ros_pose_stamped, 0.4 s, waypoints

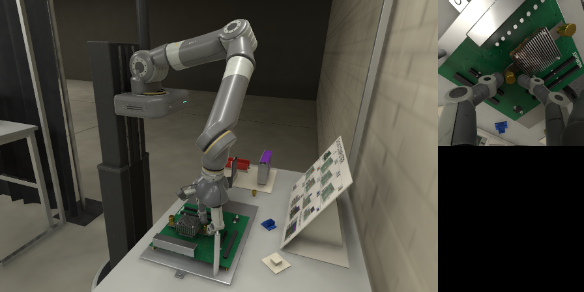R 440 -321 74, -11 11 -99, -72 68 15, 24, tips 0 -25 176, 30 124 157, 0 22 178, -30 124 157. Base. Camera 673 -950 566, -29 89 -34, 95 32 3
pose: {position: {x: 0.4401, y: -0.3208, z: 0.0741}, orientation: {x: 0.392, y: -0.917, z: -0.070, w: 0.028}}
gripper: {position: 0.0235}
thumb: {thumb_x: 0.0000, thumb_y: -0.0253, thumb_z: 0.1759}
index: {index_x: 0.0303, index_y: 0.1244, index_z: 0.1571}
middle: {middle_x: 0.0000, middle_y: 0.0215, middle_z: 0.1777}
ring: {ring_x: -0.0303, ring_y: 0.1243, ring_z: 0.1566}
base: {forward: 0.0000, left: 0.0000, turn_left: 0.000}

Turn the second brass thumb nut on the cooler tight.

pose: {position: {x: 0.4388, y: -0.3211, z: 0.0710}, orientation: {x: 0.392, y: -0.917, z: -0.069, w: 0.028}}
gripper: {position: 0.0200}
thumb: {thumb_x: 0.0000, thumb_y: -0.0203, thumb_z: 0.1759}
index: {index_x: 0.0303, index_y: 0.1245, index_z: 0.1571}
middle: {middle_x: 0.0000, middle_y: 0.0190, middle_z: 0.1783}
ring: {ring_x: -0.0303, ring_y: 0.1240, ring_z: 0.1569}
